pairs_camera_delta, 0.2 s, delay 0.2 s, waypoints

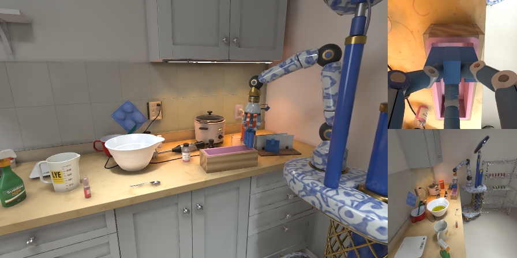R 310 1 1156, -5 97 24, -24 22 -94, 13, tips 0 -16 146, 15 7 146, -9 4 145. Base. Camera 497, -1 -97 -25

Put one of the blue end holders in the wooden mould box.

position x=+0 y=+5 z=+1 rotation rx=+0.2 ry=-0.3 rz=-0.8 grip=-13 thumb thumb_x=+2 thumb_y=+17 thumb_z=-9 index index_x=-18 index_y=-18 index_z=-15 middle middle_x=+5 middle_y=-4 middle_z=-3 | base forward=+0 left=+0 turn_left=+0.0
